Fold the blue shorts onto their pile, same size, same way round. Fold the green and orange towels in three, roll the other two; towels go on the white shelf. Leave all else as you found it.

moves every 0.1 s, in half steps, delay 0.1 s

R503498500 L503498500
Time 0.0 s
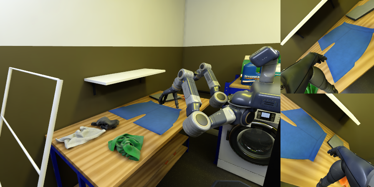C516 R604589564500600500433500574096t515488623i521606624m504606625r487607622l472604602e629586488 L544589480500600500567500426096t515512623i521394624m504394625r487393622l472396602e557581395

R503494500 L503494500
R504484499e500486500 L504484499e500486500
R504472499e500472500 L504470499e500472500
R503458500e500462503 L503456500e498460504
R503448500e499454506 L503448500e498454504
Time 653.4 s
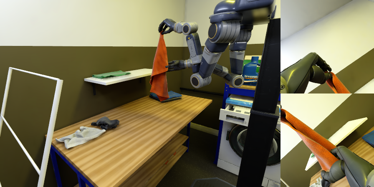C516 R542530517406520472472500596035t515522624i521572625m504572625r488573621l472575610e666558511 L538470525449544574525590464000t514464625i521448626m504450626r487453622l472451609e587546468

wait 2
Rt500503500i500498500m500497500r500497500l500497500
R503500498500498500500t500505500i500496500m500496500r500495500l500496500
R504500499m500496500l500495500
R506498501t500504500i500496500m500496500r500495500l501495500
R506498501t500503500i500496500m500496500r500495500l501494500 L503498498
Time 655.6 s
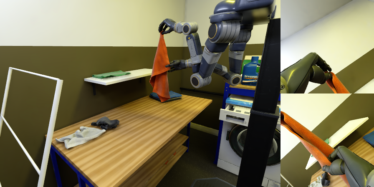C516 R544530519407520469468500595000t515536626i521551626m503549627r488547622l472549609e668556521 L538470525449544574525590464000t514464625i521448626m504450626r487453622l472451609e587546468

Rt503533486i498484494m501490495
Rt504536484i499483492m502489494
hold
Ri500482492
hold
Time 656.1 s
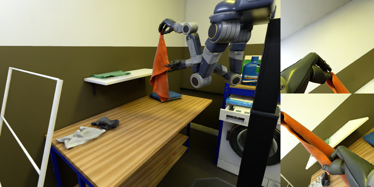C516 R544530519407521469468500595000t518539626i520552626m509551627r488547622l472549609e668556521 L538470525449544574525590464000t514464625i521448626m504450626r487453622l472451609e587546468

hold
hold
hold
hold
hold
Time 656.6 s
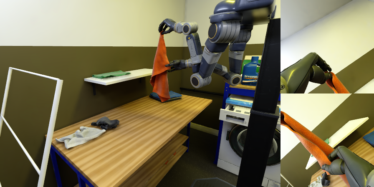C516 R544530519407521469468500595000t520539626i523552626m509550627r488547622l472549609e668556521 L538470525449544574525590464000t514464625i521448626m504450626r487453622l472451609e587546468

hold
hold
hold
hold
hold
hold
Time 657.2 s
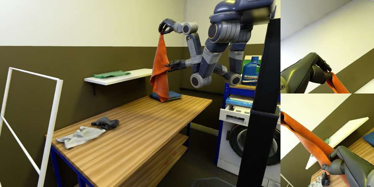C516 R544530519407521469468500595000t520539626i523552626m509550627r488547622l472549609e668556521 L538470525449544574525590464000t514464625i521448626m504450626r487453622l472451609e587546468

hold
hold
hold
hold
hold
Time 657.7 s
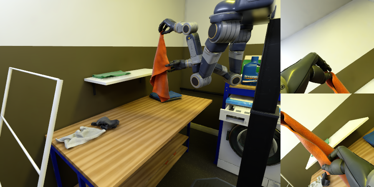C516 R544530519407521469468500595000t520539626i523552626m509550627r488547622l472549609e668556521 L538470525449544574525590464000t514464625i521448626m504450626r487453622l472451609e587546468

hold
hold
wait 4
R506496505506498498500 L498498494
R512492513512498496500 L493498490499500498500
R515488521517498493500 L487500490496500498500
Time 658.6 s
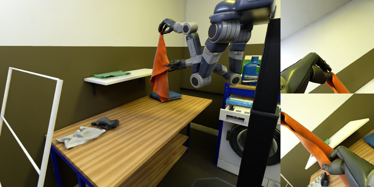C516 R545529521408523469467497594000t520539626i523552626m509550627r488547622l472549609e669555524 L537470525449545574526590464000t514464625i521448626m504450626r487453622l472451609e587545468

R519484529521498492500 L483500487495500496500
R519482533526498491500 L482500486495500496500
R521482535527500490500 L482500486495500496500
R520482530529498489500 L484502485495500496500
R518480531529498489500 L484504485495500496500
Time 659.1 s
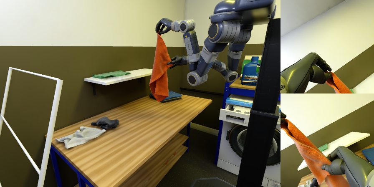C516 R550525530411539475465478591000t519539626i523552626m509550627r488547622l472549609e671550538 L532471522451550571528587459000t514464625i521448626m504450626r487453622l472451609e582543471

R518480531527498490500 L484506485495500496500e490492510
R517480530527498490500 L484512485495500496500
R515480531527498490500 L485516486495500496500
R514480529527498490500e506456555 L486520488494500495500
R514482529527498490500 L486524488494500495500
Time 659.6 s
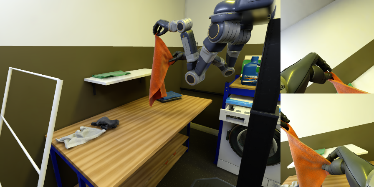C516 R555521540417553486459459582000t519539626i523552626m508550627r488547622l472549609e673540553 L527475519453556568532583454000t514464625i521448626m504450626r487453622l472451609e580542472

R515482526529498489500 L486528488495500496500
R512484526529498489500 L489530488495500496500
R511486524527498490500 L490532490495498496500
R512488526527500490500 L488536491495498496500
R511486524527500490500t500533484 L490540490495500496500
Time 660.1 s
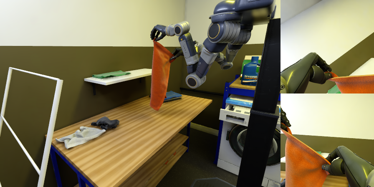C516 R558517548423564500453443568000t519539626i523552626m508550627r488547622l472549609e676529563 L524485517454561565535579450000t514464625i521448626m504450626r487453622l472451609e580546466

R508488524526498488500e508450534 L491542492494500495500
R507488522527498490500e507448532 L492542493494500495500
R505490521527498490500e506456525 L495544496495500496500
R504490519527498490500 L496548498495500496500
R504490519527498490500 L498548497495500496500
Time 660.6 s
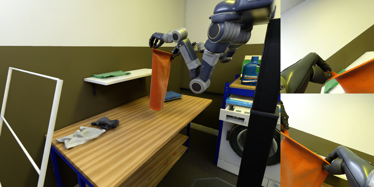C516 R560515556430570516445433550000t519539626i523552626m508550627r488547622l472549609e677516571 L522498516457566562538575446000t514464625i521448626m504450625r487453622l472451609e584552456

R505492516526498488500 L498550497495500496500
R504492515524498489500 L498548497495500496500
R502492513521500492500 L498546497496500498500
R500494510518500494500 L498538497496500498500
R500496507514500495500 L498528497
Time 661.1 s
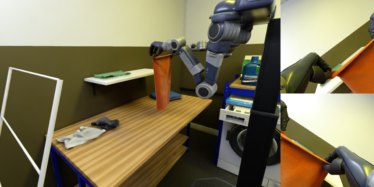C516 R560513561436571530438430535000t519540626i523552626m508550627r488547622l472549609e677508574 L521511516460570559540571442000t515464625i521448626m504450625r487453622l472451609e588556444

Re499486506
R503498500503500500500 L498502494498498501500
hold
L499498496
hold
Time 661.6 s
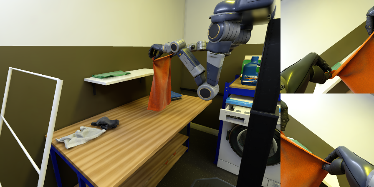C516 R560513561437571533437429532000t519540626i523552626m508550627r488547622l472549609e677506575 L521513516460571558540571442000t515464625i521448626m504450625r487453622l472451609e589556443

hold
hold
hold
hold
hold
